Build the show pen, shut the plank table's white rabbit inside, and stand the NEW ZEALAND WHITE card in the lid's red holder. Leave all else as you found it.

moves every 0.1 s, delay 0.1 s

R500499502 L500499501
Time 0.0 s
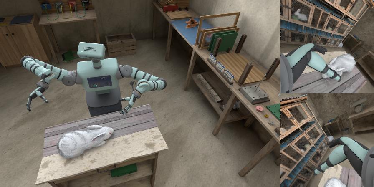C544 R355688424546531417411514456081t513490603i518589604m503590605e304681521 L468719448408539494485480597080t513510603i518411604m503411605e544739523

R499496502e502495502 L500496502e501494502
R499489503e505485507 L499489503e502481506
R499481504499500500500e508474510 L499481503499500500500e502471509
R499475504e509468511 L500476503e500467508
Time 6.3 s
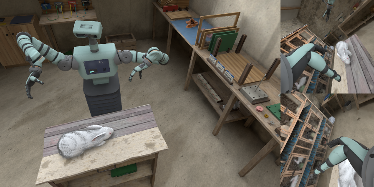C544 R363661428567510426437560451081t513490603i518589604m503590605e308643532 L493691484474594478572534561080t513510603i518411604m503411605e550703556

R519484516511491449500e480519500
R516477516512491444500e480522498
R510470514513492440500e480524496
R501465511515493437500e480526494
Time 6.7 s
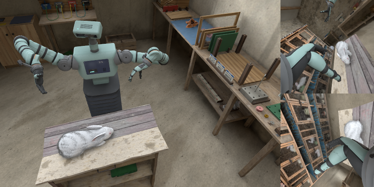C544 R372654434567467433504591459081t513490603i518589604m503590605e300651532 L493691484474594478572534561080t513510603i518411604m503411605e550703556

R492464507517493435500e481528492
R481468502518494433500e483530489
R472475497520496432500e484532487
R466486491523497433500e487531485
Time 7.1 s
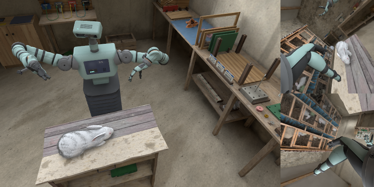C544 R368638436521437425584551482081t513490603i518589604m503590605e293662529 L493691484474594478572534561080t513510603i518411604m503411605e550703556

R464501485526498435500
R467516482528499438500
R473531482530501443500
R482543485532502448500
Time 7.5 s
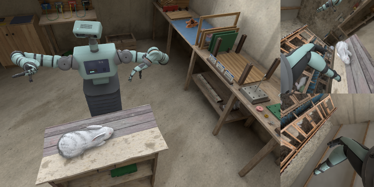C544 R351639429475474407591461486081t513490603i518589604m503590605e288675522 L493691484474594478572534561080t513510603i518411604m503411605e550703556

R492551489533503454500
R502555495534503460500
R511556502534502467500e505518480
R517554508533502473500e507519478
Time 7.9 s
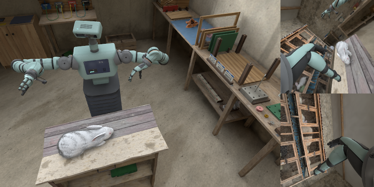C544 R347664424476541412545424453081t513490603i518589604m503590605e288685514 L493691484474594478572534561080t513510603i518411604m503411605e550703556

R520549514531501479500e509514480
R521543518529500485500e508511483
R520536520526500489500e508510483
R518529520522499493500e508508485
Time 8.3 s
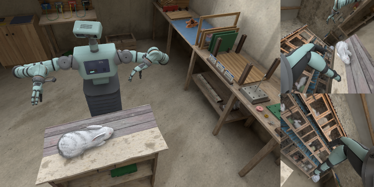C544 R356688429496581441520443420081t513490603i518589604m503590605e291692505 L493691484474594478572534561080t513510603i518411604m503411605e550703556

R515523519518499495500e507507488
R512517516514499497500e506505490
R508510513510499499500e504503493
R505506509507499499500e503503495
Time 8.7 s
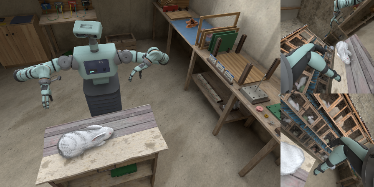C544 R364699438504594465517465408081t513490603i518589604m503590605e294695500 L493691484474594478572534561080t513510603i518411604m503411605e550703556

L499498502
R500499502
hold
hold
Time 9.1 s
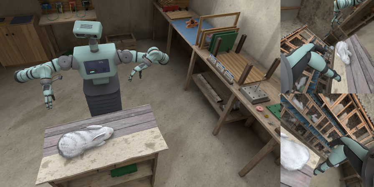C544 R365701440506596471517471406081t513490603i518589604m503590605e295695499 L493691484474594478572534561080t513510603i518411604m503411605e550703556

hold
hold
hold
R499497502
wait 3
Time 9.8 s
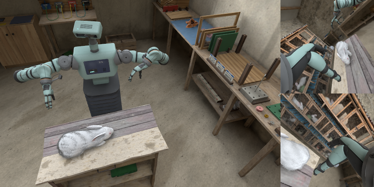C544 R365701440505596471517471406081t513490603i518589604m503590605e294695499 L493691484474594478572534561080t513510603i518411604m503411605e550703556

R499499501 B500503503
B499509509
B497518518
B496528527
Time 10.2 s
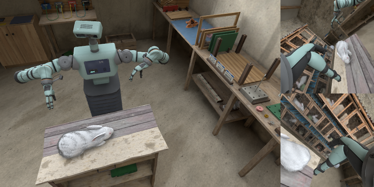C544 R368701439507596472519471406081t513490603i518589604m503590605e297695498 L496691486475594478571533562080t513510603i518411604m503411605e551703558

B495537536
B494544543
B492551550
B491557555
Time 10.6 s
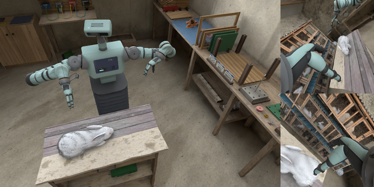C544 R401701441509596472530471409081t513490603i518589604m503590605e319695491 L522691502477594475563534570080t513510603i518411604m503411605e565703579

B490561560
B489564564
B488566566
B488567566
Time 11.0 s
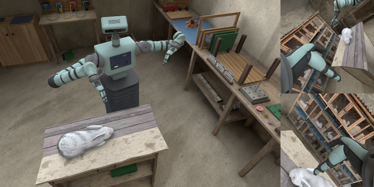C544 R449701451514596475546471416081t513490603i518589604m503590605e358695485 L556691534482594471548534581080t513510603i518411604m503411605e585703616

B489566565
B489565564
B490562561
B491557556
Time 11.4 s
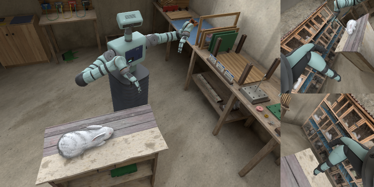C544 R498701472519596478562471427081t513490603i518589604m503590605e401695487 L587691575488594468531534589080t513510603i518411604m503411605e598703660

B492551551
B493545545
B494538537
B495529528
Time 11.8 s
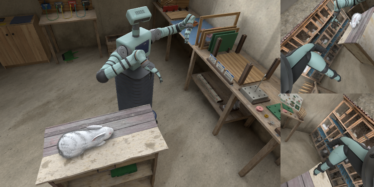C544 R531700494522596481572471437081t513490603i518589604m503590605e435695494 L603691609493594466518534592080t513510603i518411604m503411605e602702696

B497520520
B499511511
B501505505
B504506507
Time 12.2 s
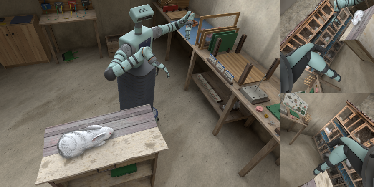C544 R542700503523596482576471441081t513490603i518589604m503590605e449695499 L608691622495594466513534593080t513510603i518411604m503411605e601702711

B510513516
B515521525
B519529534
B523536541
